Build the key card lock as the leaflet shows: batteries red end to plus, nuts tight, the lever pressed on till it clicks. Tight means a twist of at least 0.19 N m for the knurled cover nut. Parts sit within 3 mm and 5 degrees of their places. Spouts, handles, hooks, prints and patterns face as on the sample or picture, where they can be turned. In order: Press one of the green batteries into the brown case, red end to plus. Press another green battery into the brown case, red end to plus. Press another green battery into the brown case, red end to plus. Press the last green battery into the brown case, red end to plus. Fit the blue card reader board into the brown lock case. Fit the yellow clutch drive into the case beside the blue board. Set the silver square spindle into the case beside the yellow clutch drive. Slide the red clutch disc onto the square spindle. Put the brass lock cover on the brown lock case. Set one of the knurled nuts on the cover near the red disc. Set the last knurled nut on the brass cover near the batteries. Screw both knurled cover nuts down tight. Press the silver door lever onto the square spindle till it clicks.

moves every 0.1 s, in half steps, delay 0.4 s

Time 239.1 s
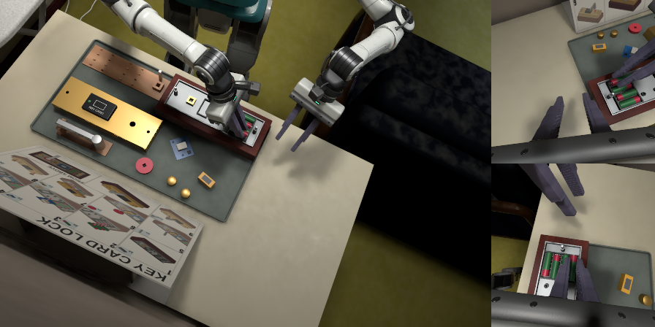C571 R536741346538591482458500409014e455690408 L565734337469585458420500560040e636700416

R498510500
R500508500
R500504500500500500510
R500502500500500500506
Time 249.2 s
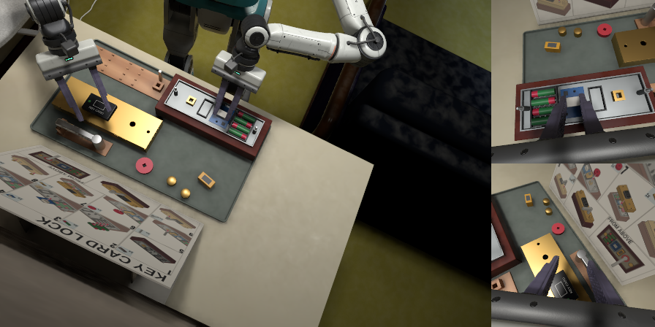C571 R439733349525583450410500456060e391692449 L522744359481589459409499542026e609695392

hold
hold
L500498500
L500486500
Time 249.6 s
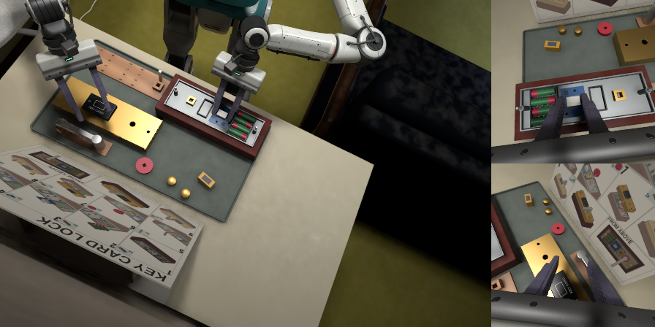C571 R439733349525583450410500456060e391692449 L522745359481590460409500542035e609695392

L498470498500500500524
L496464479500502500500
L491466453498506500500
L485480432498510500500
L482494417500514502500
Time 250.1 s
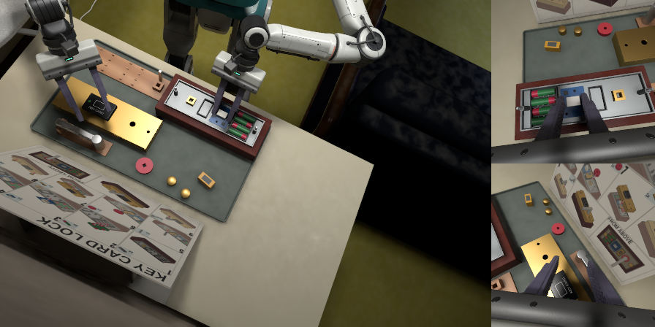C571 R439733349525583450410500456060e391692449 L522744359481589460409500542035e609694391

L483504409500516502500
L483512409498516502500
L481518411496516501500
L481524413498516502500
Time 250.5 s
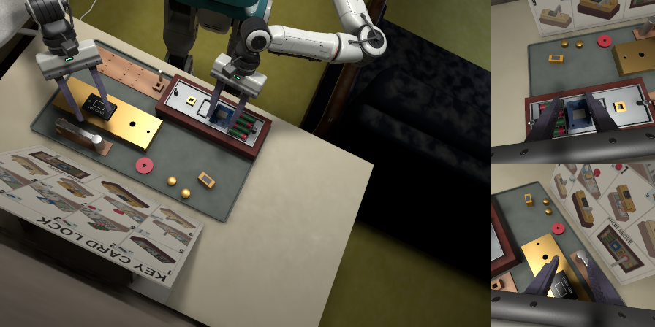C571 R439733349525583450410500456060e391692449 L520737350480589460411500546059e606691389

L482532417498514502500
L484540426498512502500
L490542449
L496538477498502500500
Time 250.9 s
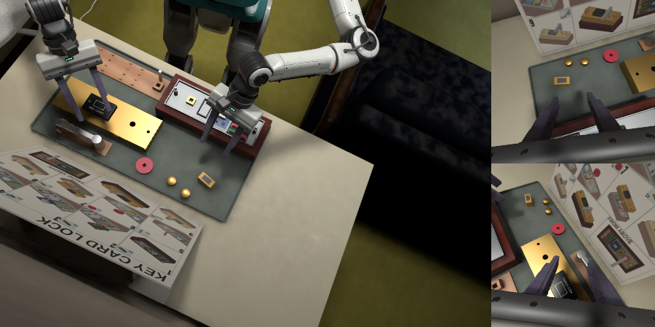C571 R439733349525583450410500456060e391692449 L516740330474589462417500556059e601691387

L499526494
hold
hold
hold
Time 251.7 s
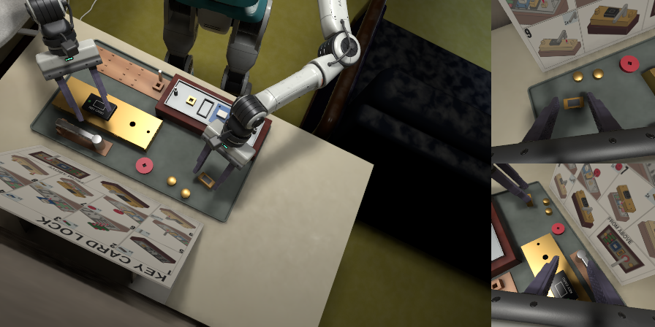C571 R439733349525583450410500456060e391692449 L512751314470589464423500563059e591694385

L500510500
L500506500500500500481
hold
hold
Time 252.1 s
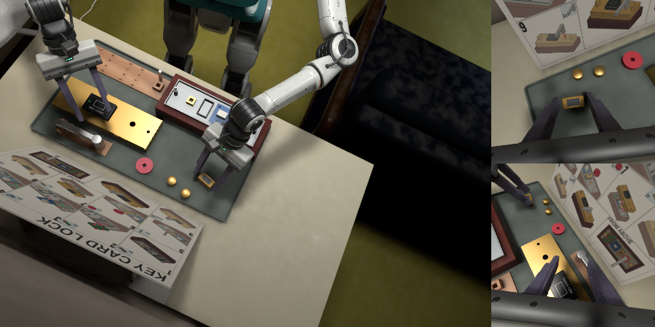C571 R439733349525583450410500456060e391692449 L512755314471589465423500564059e590696385

hold
L500496500
L499482504
L500466512500506500493
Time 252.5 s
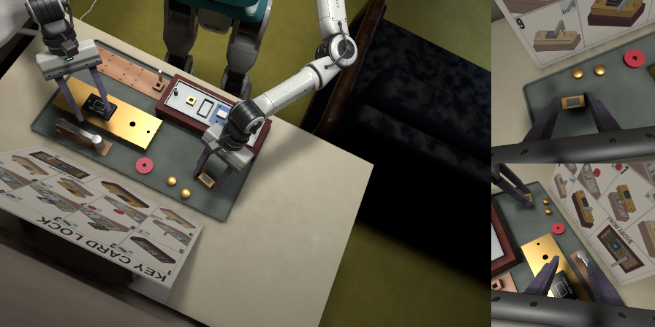C571 R439733349525583450410500456060e391692449 L512757314471589465423500564048e590697386

L497454538500528500504
L493448566502550500500
L492454582502562500500
L493462588500570500500
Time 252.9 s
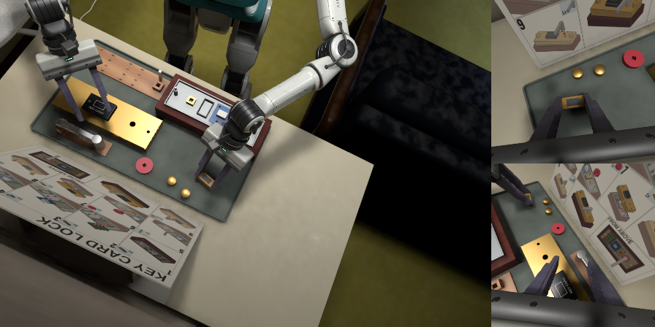C571 R439733349525583450410500456060e391692449 L512755314471589465423500564045e590696386

L492468590500574500500
L494472593502574498500
L494476595502572498500
L496480595502572500500
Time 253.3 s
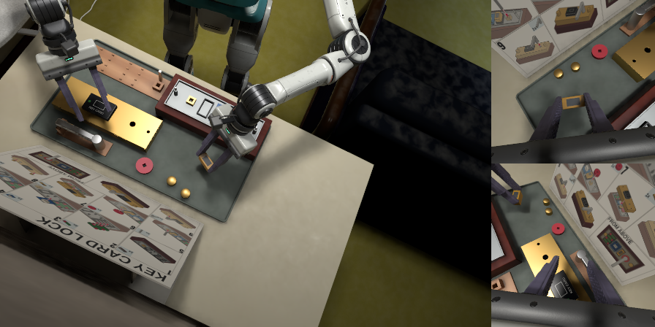C571 R439733349525583450410500456060e391692449 L511745327461589476448501585045e598693387

L498488595502568500500
L499498589502558500500
L498514563500536500500
L500526531500514500500
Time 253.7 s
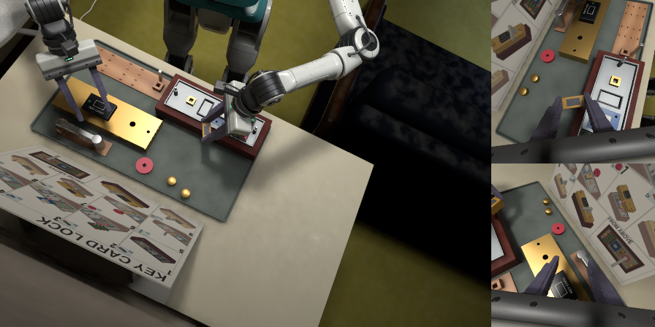C571 R439733349525583450410500456060e391692449 L510738347455589499500501600045e602691388

L500520510502504500500
hold
hold
hold
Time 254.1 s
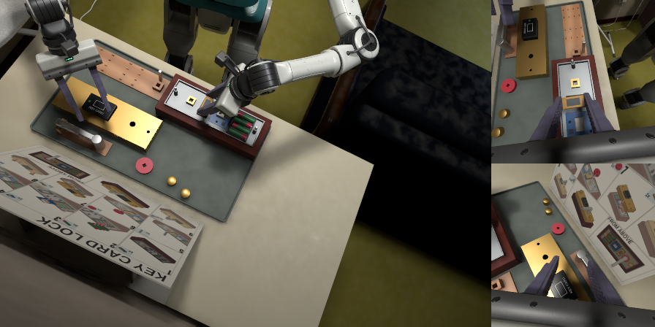C571 R439733349525583450410500456060e391692449 L509738365458589517541501591045e602692388

L500500500500498498500
L500504498498498498500
L500506498
L500506500
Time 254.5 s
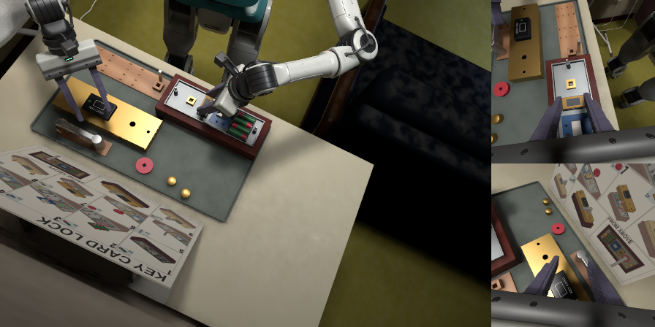C571 R439733349525583450410500456060e391692449 L509741366459589519542500591045e602694388

L500508500
L500510500500500498500
L500508498
L500508500
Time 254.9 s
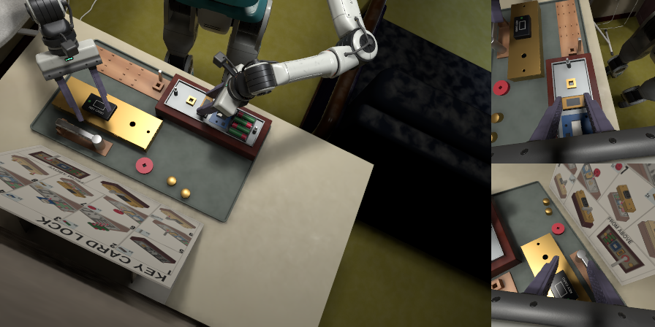C571 R439733349525583450410500456060e391692449 L509742366459590518541500591045e602694388

L500508500
L500508500
L500506500
hold
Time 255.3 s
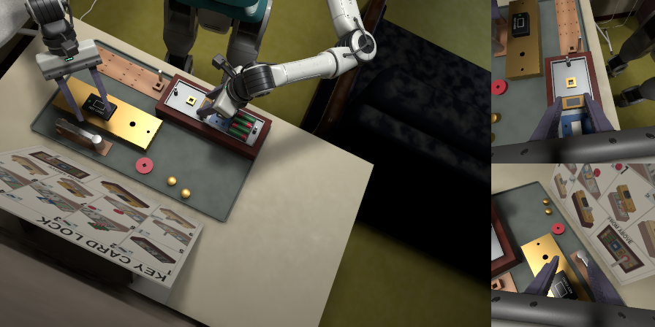C571 R439733349525583450410500456060e391692449 L509743366460590518542500591045e602694388

hold
L500500500500500500500
hold
hold
hold
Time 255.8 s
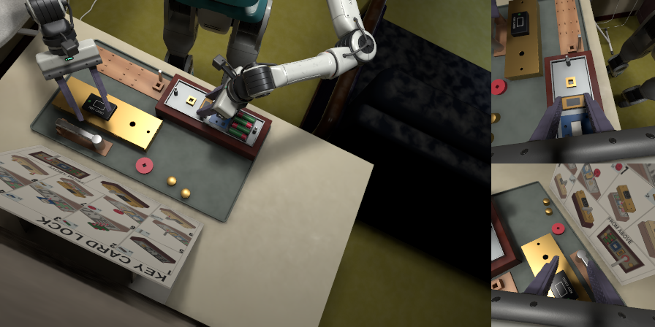C571 R439733349525583450410500456060e391692449 L509744366460590518542500591045e602695389

L500502500500500500510
L500504500500500500509
L500506500
hold
L500500500
hold
L500492500
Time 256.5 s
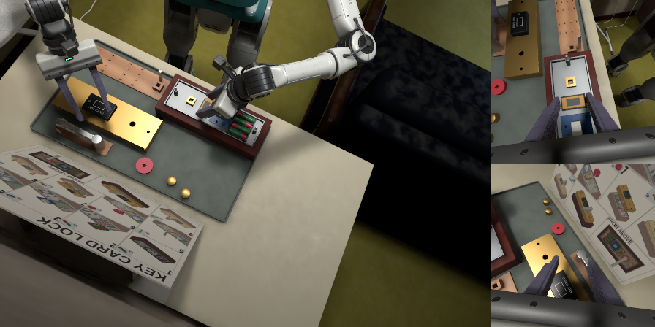C571 R439733349525583450410500456060e391692449 L509745366460590518542500591055e602695389

L500470500
L493452505500498500467
L476446520500494500500
L454452536502488502500
L431468552503478505500
L417486561502472509500
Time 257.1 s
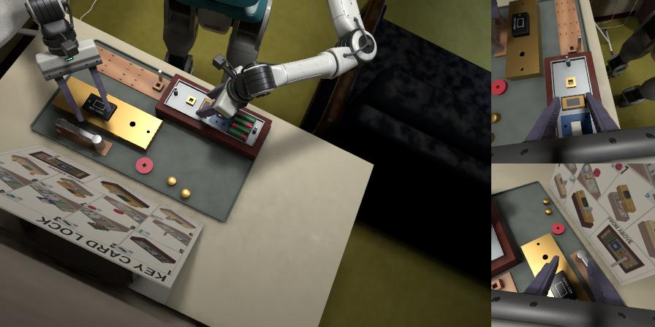C571 R439733349525583450410500456060e391692449 L509742366460590518542500591054e602694388

L414500565502472509500
L416510563502470509500
L417520559500472508500
L431530552501478506500
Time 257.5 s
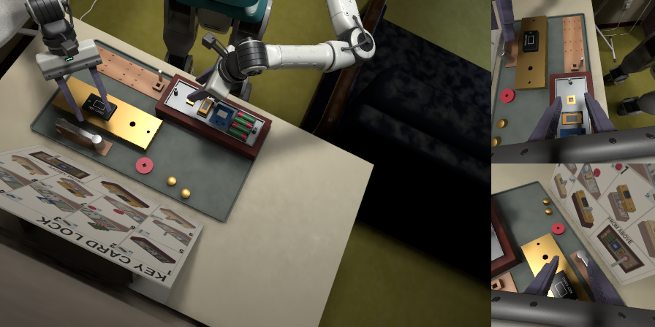C571 R439733349525583450410500456060e391692449 L499732373457589515532500595037e598691386

L459538531501486504500
L483534513
L495518503
hold
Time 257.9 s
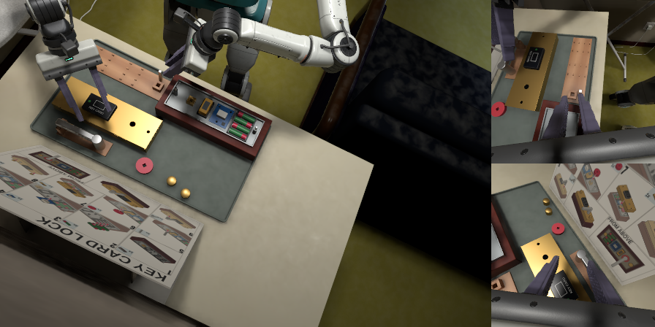C571 R439733349525583450410500456060e391692449 L481734387449586505511501599021e588694385

L502500500
L502500500
L502502500500510500500
L502510500500536500500
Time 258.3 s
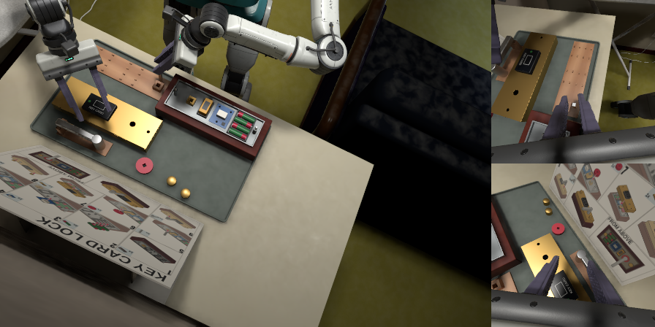C571 R439733349525583450410500456060e391692449 L475741392448585502504500600021e583698385

L502520500500548500500
L500532502502532500500
L502536502500514500500
L502530500
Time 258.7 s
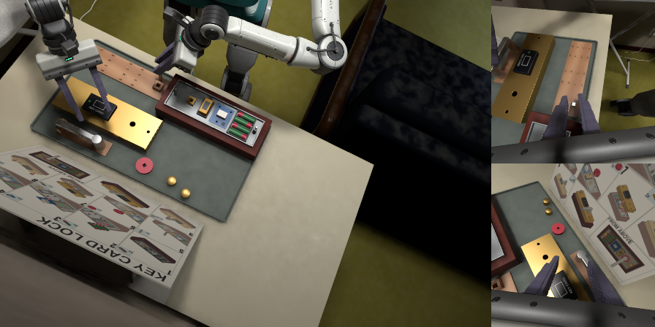C571 R439733349525583450410500456060e391692449 L475741392448585506512500599021e584698385

L500520498
L500510500500500500500
L500504500500500500485
hold
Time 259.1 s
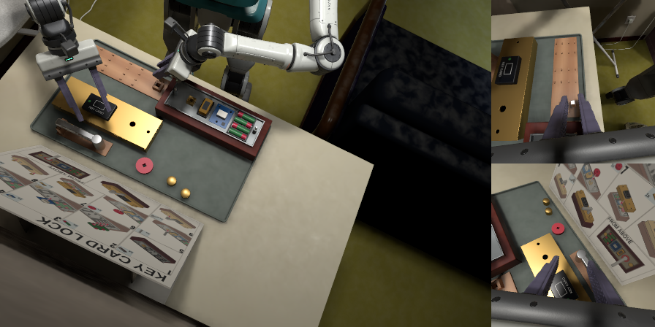C571 R439733349525583450410500456060e391692449 L475748392450585517532500595021e583701386

hold
hold
L500500500500500500497
hold
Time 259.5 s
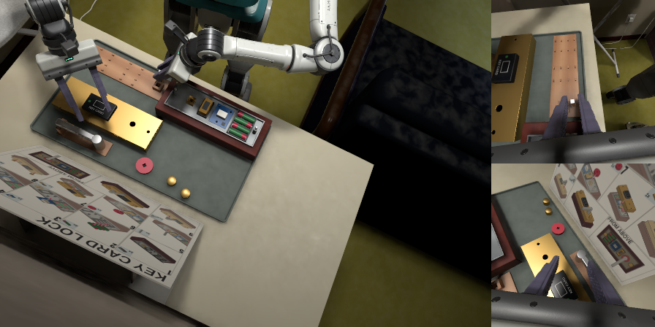C571 R439733349525583450410500456060e391692449 L475750392450585517532500595021e583702386

L500494500
L500478500
L500456500
L500428500
L503418496500494500500
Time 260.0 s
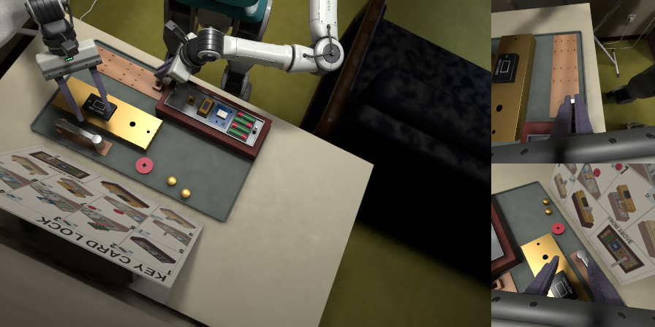C571 R439733349525583450410500456060e391692449 L475750392450585517532500595007e583702386

L511428486500474500500
L521446476502454500500
L529464467500442500500
L532480463500434500500
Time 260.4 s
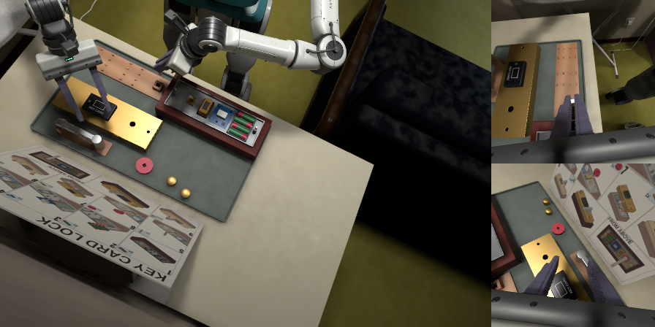C571 R439733349525583450410500456060e391692449 L475738392450585516531501595007e583697385

L534488462500430502500
L536492462500430500500
L538494461502432500500
L540496461502432500500
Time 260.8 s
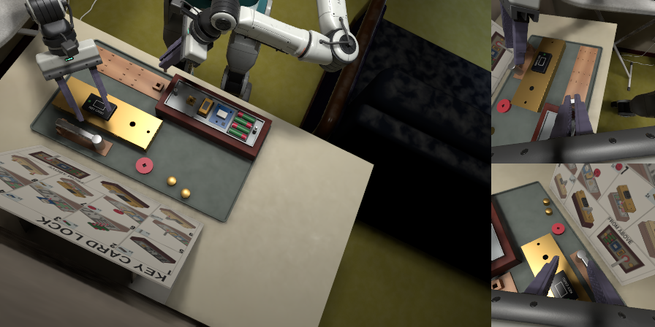C571 R439733349525583450410500456060e391692449 L481727386447585497495501600007e588691384

L542502461500430500500
L541508465500432500500
L541522469500438500500
L534534474500450498500
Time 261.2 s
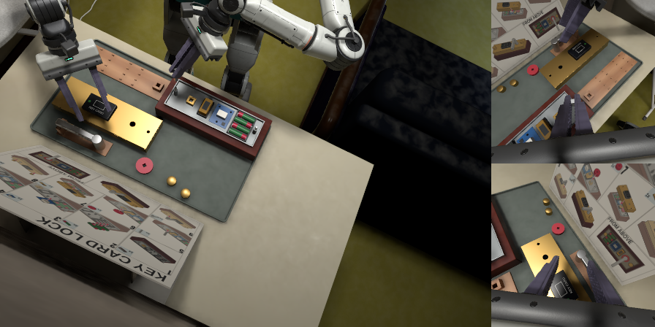C571 R439733349525583450410500456060e391692449 L489725377455585471445500584007e590688384

L517540487500474498500
L505534497
L500518500
L500506500500500500500
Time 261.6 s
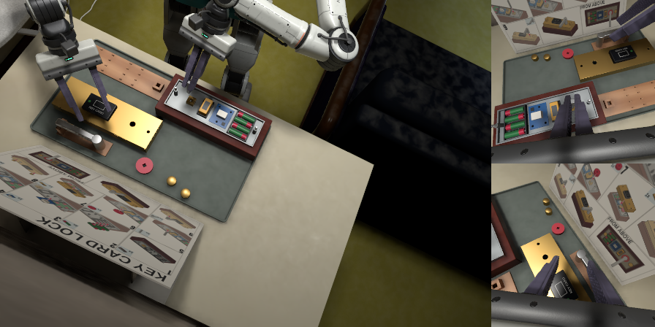C571 R439733349525583450410500456060e391692449 L498729370474585453412500548007e587689383

hold
hold
hold
L500502502
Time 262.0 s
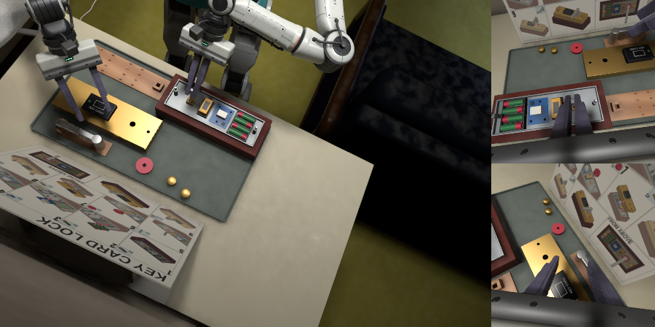C571 R439733349525583450410500456060e391692449 L499735369478585452409500542007e586692384

L500504502
L500508502
L500510500
L500512500
L500512500
L500510500
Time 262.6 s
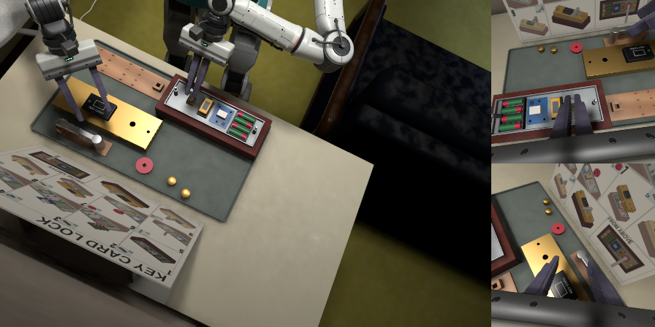C571 R439733349525583450410500456060e391692449 L499735369478585452409500542007e585692384

L500510500
L500512500
L500510500
hold
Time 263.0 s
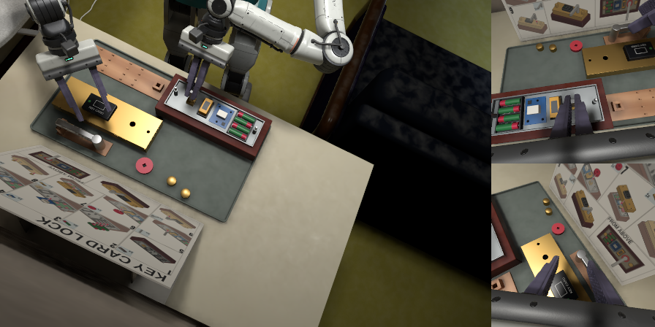C571 R439733349525583450410500456060e391692449 L499738369478585452409500542007e586694384

hold
L500500500
hold
hold
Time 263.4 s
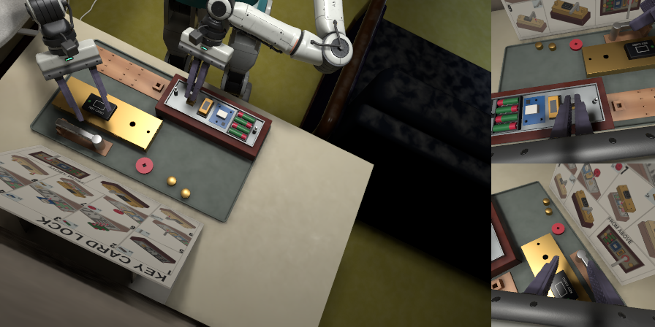C571 R439733349525583450410500456060e391692449 L499739369478585452409500542007e586695384

hold
L500500500500500500509
L500502500
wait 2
L500502498
hold
L500500500
R507504493 L500486500
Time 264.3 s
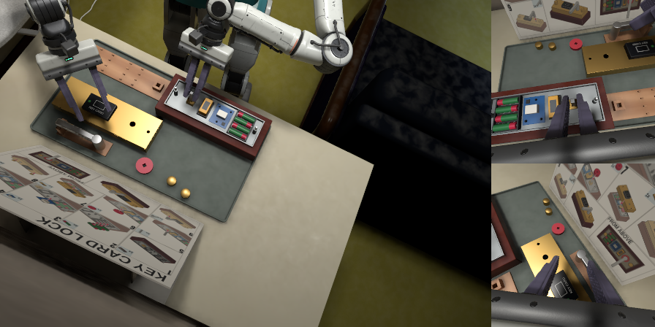C571 R439733349525583450410500456060e391692449 L499740369478585452409500542016e586695384

R522508484500502500500 L500468500
R537514469500510500500 L502450500
R552520453500518500500 L502438498500500500525
R562524445500522500500 L522444484
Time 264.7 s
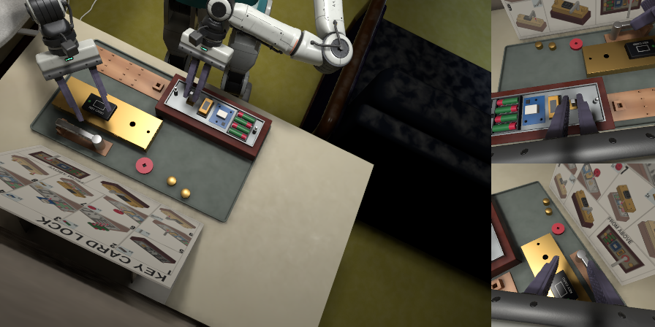C571 R439733349525583450410500456060e391692449 L499740369478585452409500542016e586695385

R564528443500522502500 L546464464
R564530443500524502500 L565482450500498502500
R562532445498524500500 L574494443
R557538448498524500500 L579504442498498500500
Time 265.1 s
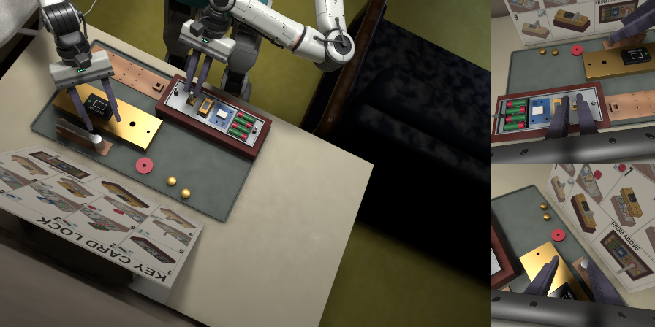C571 R447736342521583448407500462060e396694441 L499730369478585452409500542016e585690383

R552544451500520500500 L579510440498498500500
R540544465500514502500 L579512440
R520538483 L579514440498498502500
R505526495 L577514442
